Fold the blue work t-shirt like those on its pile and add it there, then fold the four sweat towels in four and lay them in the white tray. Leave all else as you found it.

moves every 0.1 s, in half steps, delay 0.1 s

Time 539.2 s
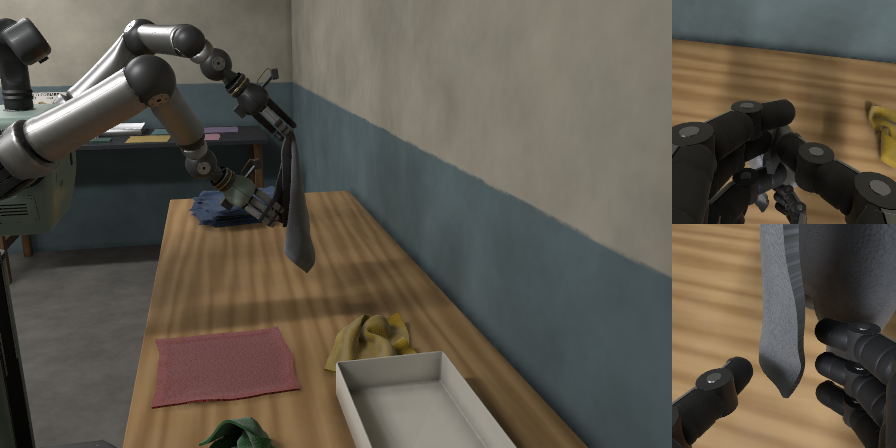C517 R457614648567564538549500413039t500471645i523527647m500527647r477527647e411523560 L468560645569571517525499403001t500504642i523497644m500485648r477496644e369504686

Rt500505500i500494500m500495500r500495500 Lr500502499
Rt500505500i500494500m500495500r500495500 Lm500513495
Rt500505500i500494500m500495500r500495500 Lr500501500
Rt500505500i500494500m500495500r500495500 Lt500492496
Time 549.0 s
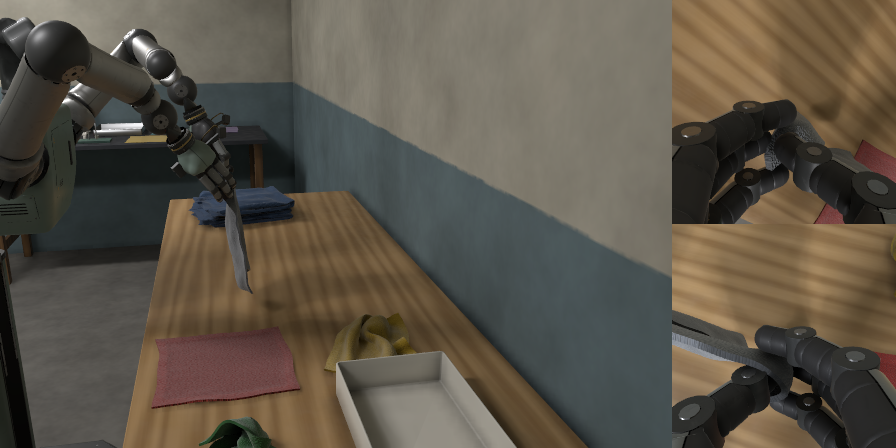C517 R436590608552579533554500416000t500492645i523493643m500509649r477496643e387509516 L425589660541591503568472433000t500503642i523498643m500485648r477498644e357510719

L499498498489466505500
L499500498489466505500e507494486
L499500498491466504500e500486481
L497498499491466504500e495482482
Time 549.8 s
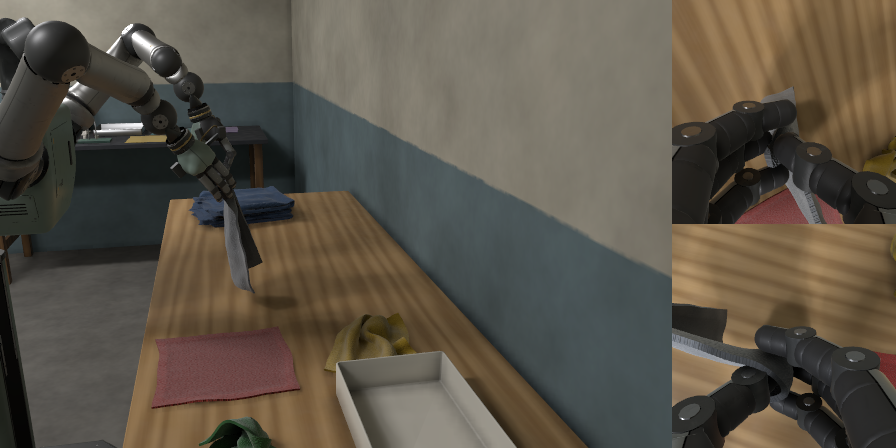C517 R436590608552579533554500416000t500492645i523493643m500509649r477496643e387509516 L425588659532594506593469482000t500503642i523498643m500485648r477498644e358507713

L497500499491466504500e505498492
L497498499491468504500e497488488
L497498499489466505500e494486487
L498498501488466503500
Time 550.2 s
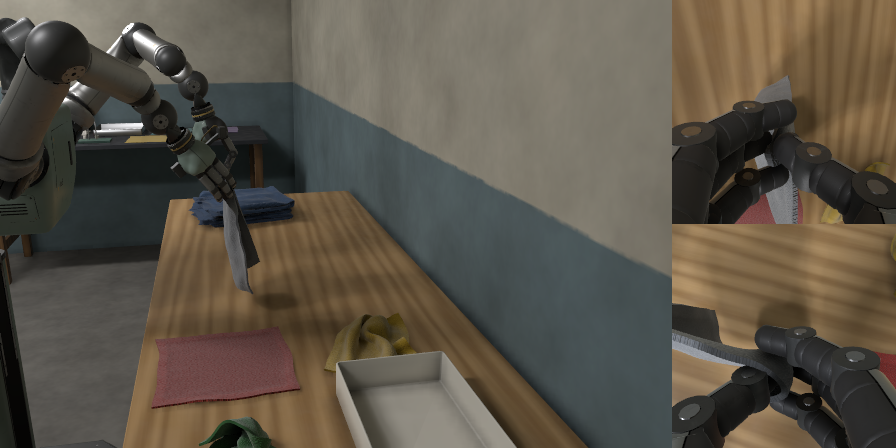C517 R436590608552579533554500416000t500492645i523493643m500509649r477496643e387509516 L425588659527596506596472508000t500503642i523498643m500485648r477498644e359506711

L498500501489466502500
L498502501490466499500
L499500498492466498500
L497500499492466498500e501500497
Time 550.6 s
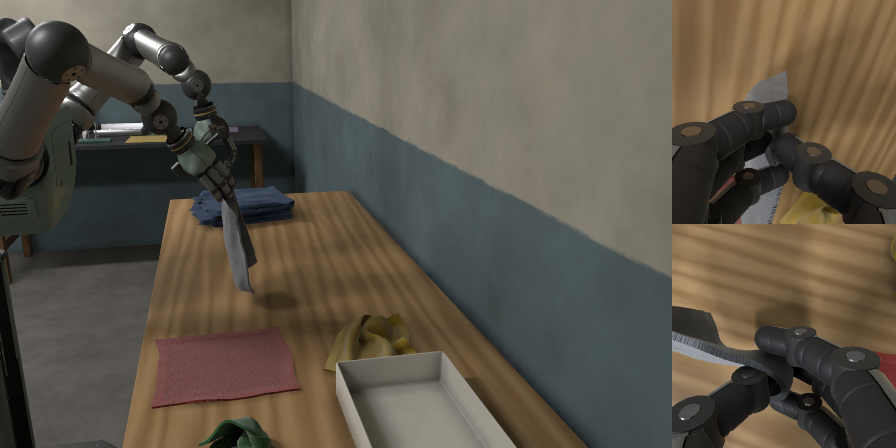C517 R436590608552579533554500416000t500492645i523493643m500509649r477496643e387509516 L425588659525597505590475535000t500503642i523498643m500485648r477498644e359506711

L497500499492466498500
L497500499491464497500e497494495
L498500501491464497500e493488493
L497498499492466498500
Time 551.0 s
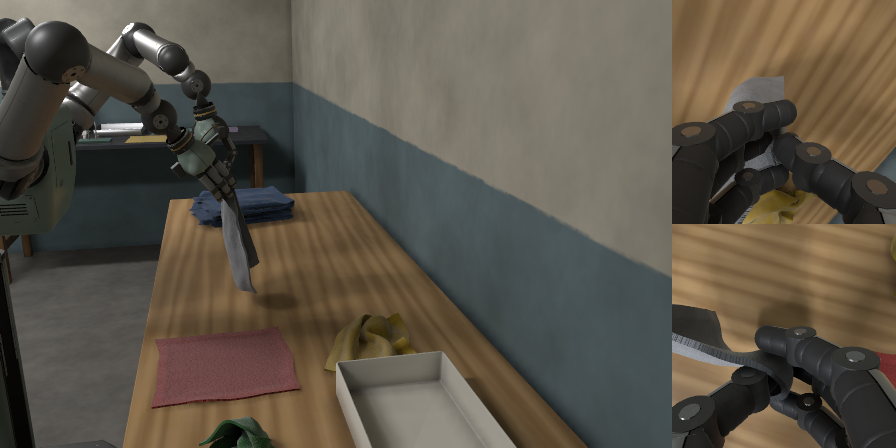C517 R436590608552579533554500416000t500492645i523493643m500509649r477496643e387509516 L425588659525597505577477560000t500503642i523498643m500485648r477498644e359506710

L497500499492466498500
L498500501492466498500
L498500501491466497500
L497500499491464497500e501502502
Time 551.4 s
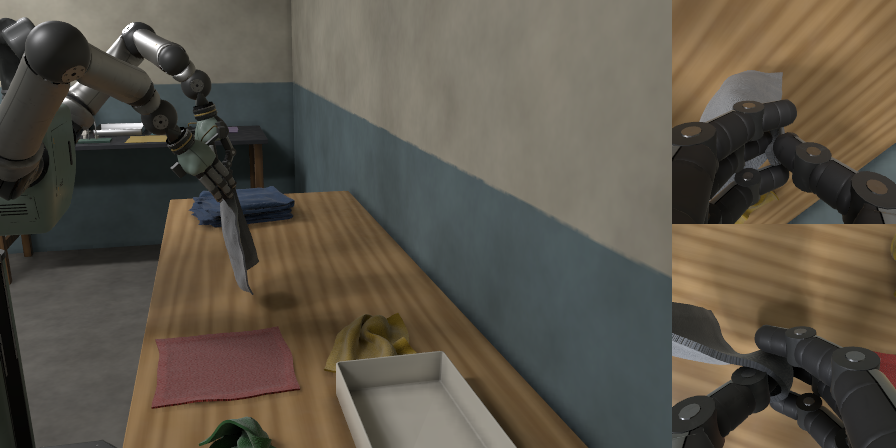C517 R436590608552579533554500416000t500492645i523493643m500509649r477496643e387509516 L425588659525597506558480579000t500503642i523498643m500485648r477498644e359506710

L497500499492464498500
L497500499492466498500
L497500499492466498500
L498500501489466498500e496494498
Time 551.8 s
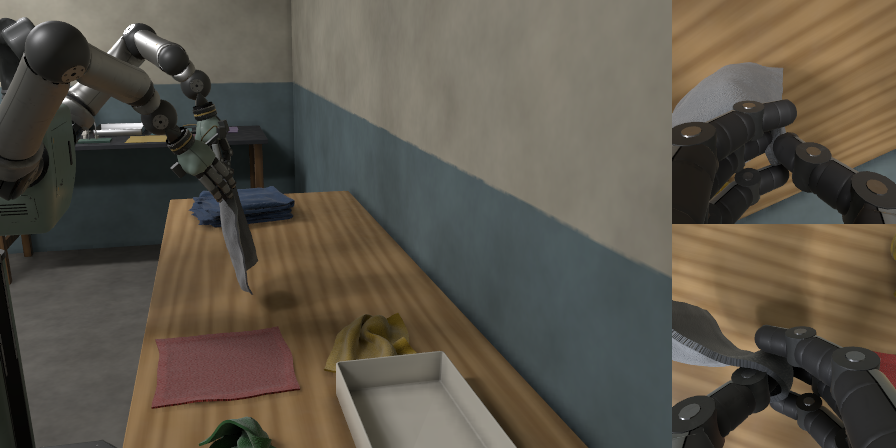C517 R436590608552579533554500416000t500492645i523493643m500509649r477496643e387509516 L425588659525597506535485593000t500502642i523498643m500485648r477498644e360506711

L498500501489466498500e488486493
L496500500492466498500
L496500500492466498500
L498502501492464498500
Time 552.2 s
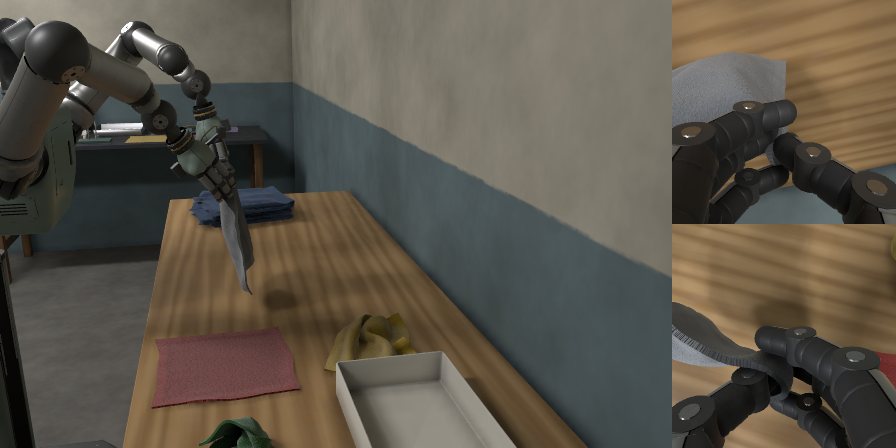C517 R436590608552579533554500416000t500492645i523493643m500509649r477496643e387509516 L425588659525597506509492599000t500502641i523498643m500485648r477498644e359505710

L498502501492466498500
L497500502492466498500
L497500502492470498500e499502503
L498500501493476497500
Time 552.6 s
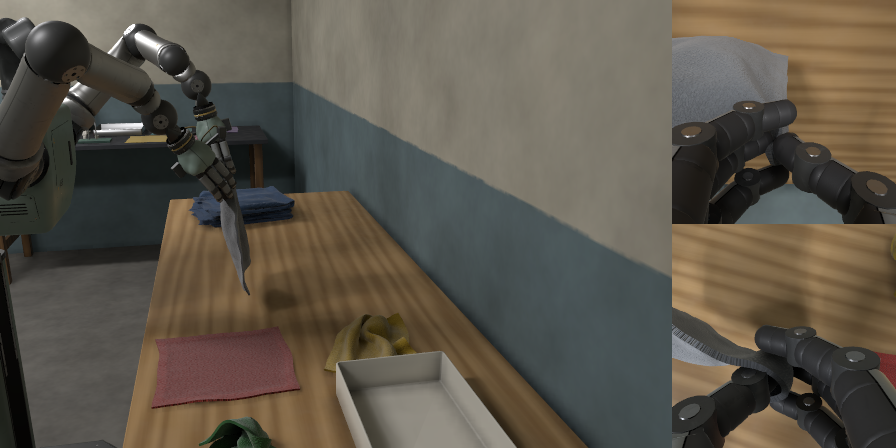C517 R436590608552579533554500416000t500492645i523493643m500509649r477496643e387509516 L425589659525597506483499598000t500502641i523498643m500485648r477498644e360507711

L498500501496482498500
L498502501497488499500
L497502499497494499500
L497500499
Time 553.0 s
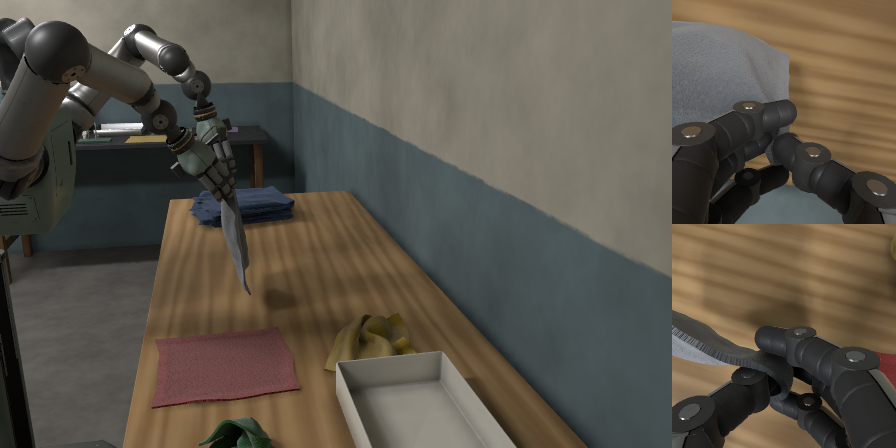C517 R436590608552579533554500416000t500492645i523493643m500509649r477496643e387509516 L425589660525597506471502596000t500502641i523498643m500485648r477498644e360507711

hold
hold
hold
hold
hold
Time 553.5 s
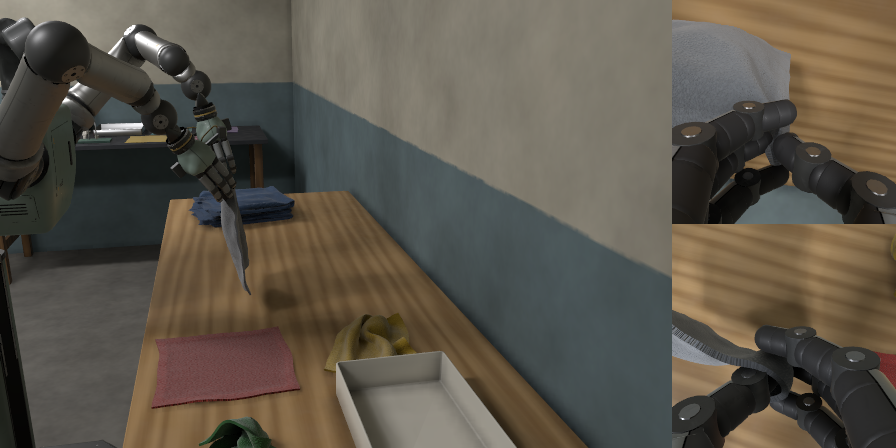C517 R436590608552579533554500416000t500492645i523493643m500509649r477496643e387509516 L425589659525597505471502596000t500502641i523498643m500485648r477498644e360507712

R489502498498502501500 L489502502
R481506493498504501500 L481506503502502499500
R475508490499506503500 L471510507502506499500
R471512488498508504500 L467514507503508501500
R473520491496510505500 L468522506503508501500
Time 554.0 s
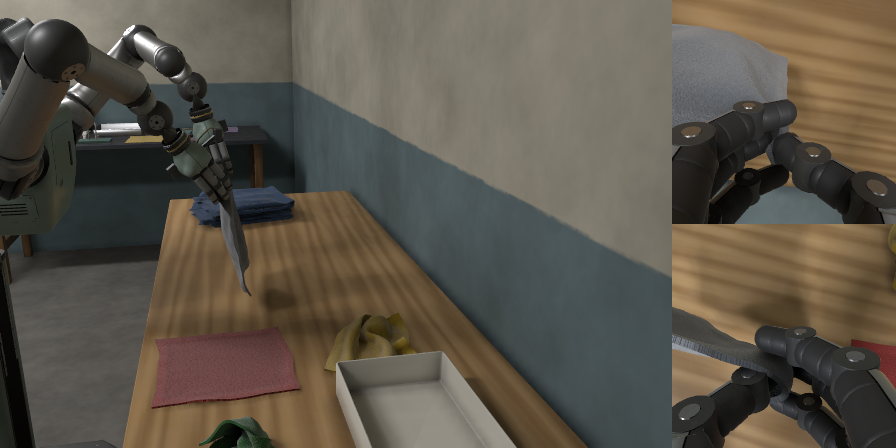C517 R433591607552580531552500414000t500492645i523493643m500509649r477496643e387508516 L422590660526597506473502596000t500502641i523498643m500485648r477498644e358507714

R481528493496510505500 L476528506503508501500
R493536497e514500517 L487536506
R502542499e521510515 L499542506501502502500
R509544499e525516513 L508544505m500514495
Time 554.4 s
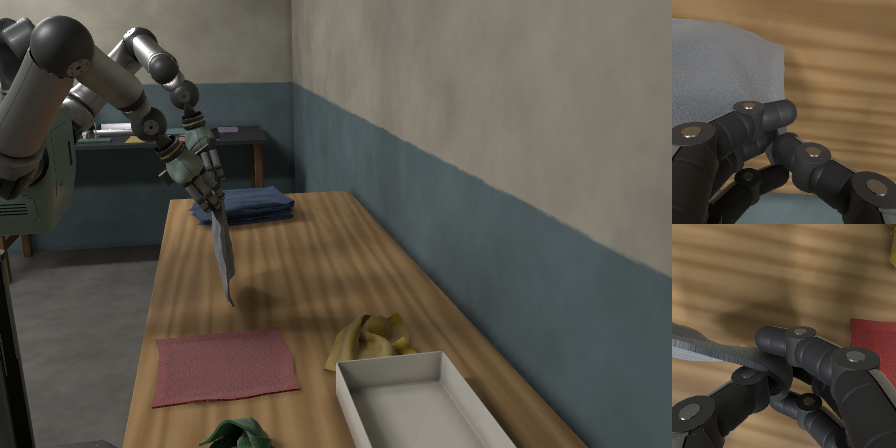C517 R430597606551582526546499411000t500492645i523493643m500509649r477496643e388507520 L417596661526597506478500598000t500502641i523498643m500484648r477498644e358510717

R513544501e528518513 L512546504
R516540502 L515544505
R519538504e533536503 L519538507e519514497
R525534503e538546497 L523534506e518514495
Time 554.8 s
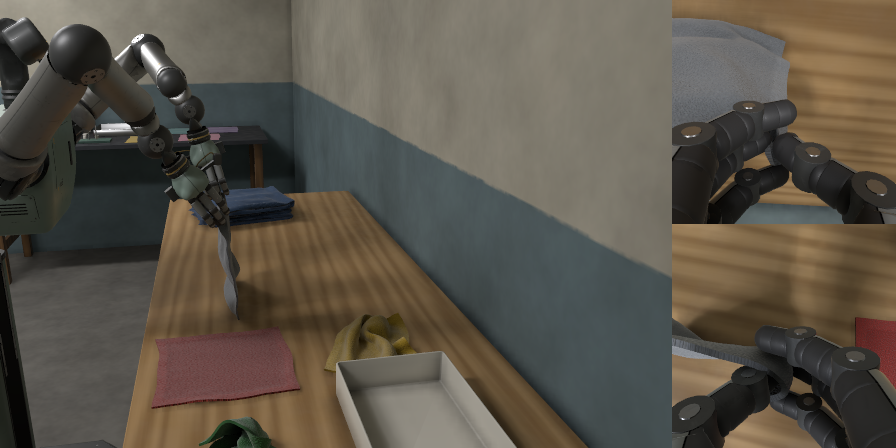C517 R432606606551582526546499411000t500492645i523493643m500509649r477496643e394510523 L420606662525597506478500598000t500502641i523498643m500484648r477498644e363514717

R531534504 L527534509e520518494
R534532504 L533534510e522520493
R533530507 L534532512
R535528506 L535530510
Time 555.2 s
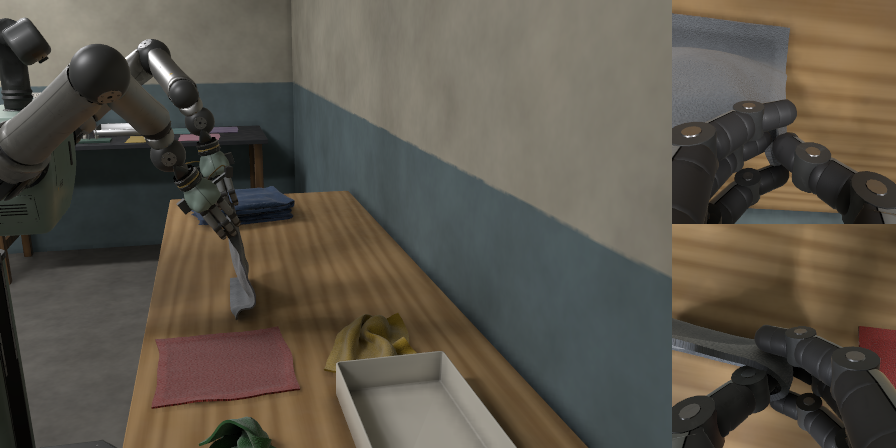C517 R439614608551582526546499411000t500492645i523493643m500509649r477496643e401518524 L426613663525597506479500598000t500502641i523498643m500484648r477498644e367518715

R537530505 L535530510
R535530506 L535530510
R534528504e522536500 L534528512
R534528504e523546495 L534528512
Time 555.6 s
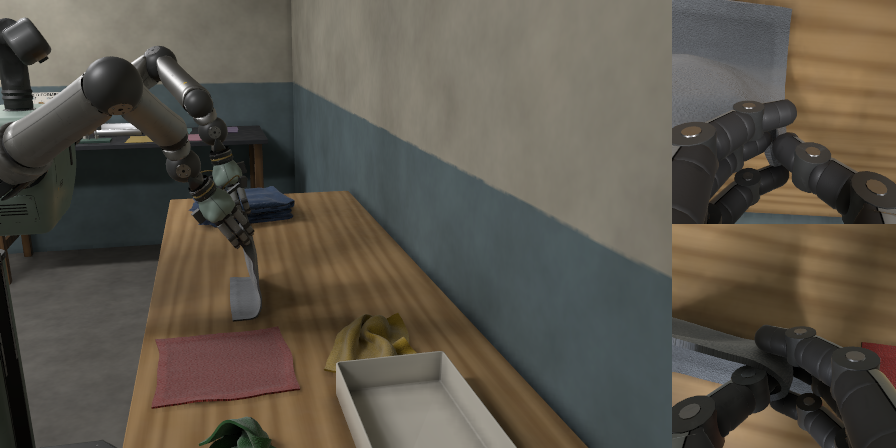C517 R447620609551582526546499411000t500492645i523493643m500509649r477496643e406524527 L434619665525597505478500598000t500502641i523498643m500484648r477498644e372522714

R534528504 L534528509
R535526503 L534528509
R537526505 L534528512
R537526505 L535528513
